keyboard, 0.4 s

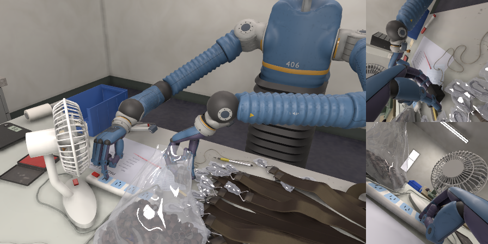R -217 515 652, -10 83 -55, -40 -55 -74, 0, tips 22 47 90, 15 42 142, 6 35 80, -9 31 71. L 12 507 663, -9 95 -28, 89 -5 -46, 40, tips 14 -12 145, 23 -68 143, 5 -67 143, -9 -33 62. Camera 1300, 1 46 89, 100 -2 0

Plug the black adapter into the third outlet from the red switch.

L> a50 r28 s19 x15 ring 0 -1 -2
